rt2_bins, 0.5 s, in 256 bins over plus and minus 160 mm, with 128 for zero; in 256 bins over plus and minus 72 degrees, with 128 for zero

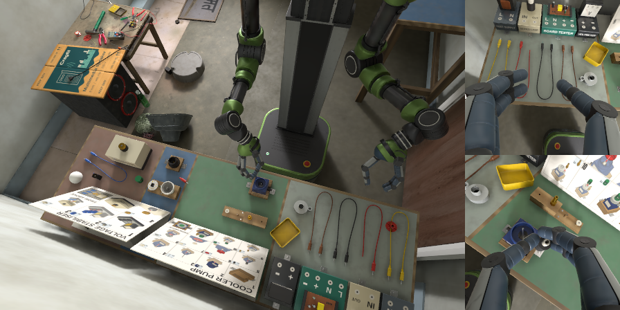R 536 -91 934, 65 26 -71, 59 -76 27, 5, tips 0 -12 145, 12 2 144, -12 16 146. L 477 331 1029, 71 0 -70, 0 -100 0, 40, tips 0 29 145, 12 -28 146, -12 -28 146. Base. Camera 840 57 1912, -34 -23 -91, -32 94 -12

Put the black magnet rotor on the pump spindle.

0 133 150 127 125 128 128 255 128 128 128 128 128 128 128 128 128 128 128 128 128 128 128 175 128 128 128 128 128 128 128 128 128 128 128 128
